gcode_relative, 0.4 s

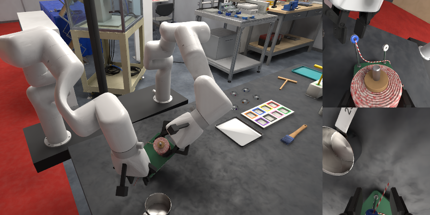R 612 -182 909, 1 20 -98, -74 -66 -14, 44. L 565 -44 931, -29 -74 -61, -92 3 40, 55. Camera 1011 -389 1484, -66 49 -56, 59 81 1

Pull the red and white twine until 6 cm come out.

T1 G91 G1 X1.6 Y-3.9 Z-3.4
T2 G91 G1 X0.0 Y-0.1 Z0.0 A0.0 B0.0 C0.0 S49.4
